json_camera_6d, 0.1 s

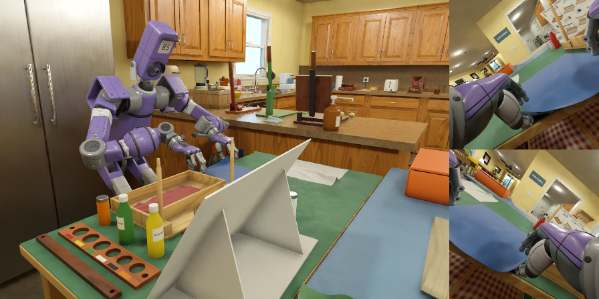R -108 90 1203, 29 96 1, 73 -21 -65, 30, tips 15 24 125, 24 68 126, 6 69 125, -10 40 66. L 20 49 1364, 29 96 2, -73 21 65, 32, tips 15 -23 124, 24 -70 125, 6 -70 125, -10 -40 66. Base. Camera 424, 1 -97 -26
{"right": {"position": [-0.108, 0.090, 1.203], "rotation": [0.621, -0.198, 0.758, 0.727, -0.213, -0.652], "gripper": 0.030, "thumb": [0.015, 0.024, 0.125], "index": [0.024, 0.068, 0.126], "middle": [0.006, 0.069, 0.125], "ring": [-0.010, 0.040, 0.066]}, "left": {"position": [0.020, 0.049, 1.364], "rotation": [-0.620, 0.198, -0.760, -0.731, 0.208, 0.650], "gripper": 0.032, "thumb": [0.015, -0.023, 0.124], "index": [0.024, -0.070, 0.125], "middle": [0.006, -0.070, 0.125], "ring": [-0.010, -0.040, 0.066]}, "base": [0.000, 0.000, 0.000]}

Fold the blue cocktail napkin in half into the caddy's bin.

{"right": {"position": [-0.111, 0.091, 1.205], "rotation": [0.621, -0.203, 0.757, 0.738, -0.171, -0.652], "gripper": 0.021, "thumb": [0.015, 0.029, 0.125], "index": [0.024, 0.062, 0.126], "middle": [0.006, 0.064, 0.125], "ring": [-0.010, 0.040, 0.066]}, "left": {"position": [0.018, 0.050, 1.366], "rotation": [-0.620, 0.203, -0.758, -0.741, 0.166, 0.650], "gripper": 0.024, "thumb": [0.015, -0.027, 0.124], "index": [0.024, -0.065, 0.125], "middle": [0.006, -0.065, 0.125], "ring": [-0.010, -0.040, 0.066]}, "base": [0.000, 0.000, 0.000]}
